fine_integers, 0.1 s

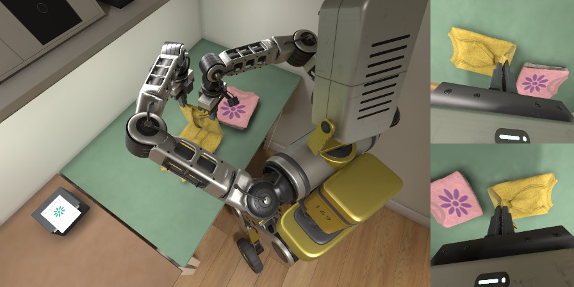R 385 135 972, -1 3 -100, -47 88 3, 3. L 499 195 972, -2 3 -100, 46 -89 -3, 4. Base. Camera -34 382 1595, 44 -26 -86, -54 -84 -2
38488,13467,97152,7514,-30434,-505,342,49881,19534,97203,-30192,-7430,141,381,0,0,0

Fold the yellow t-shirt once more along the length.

38910,12193,97151,6983,-30566,-506,316,50448,17936,97203,-30347,-6910,6,630,1,-3,315
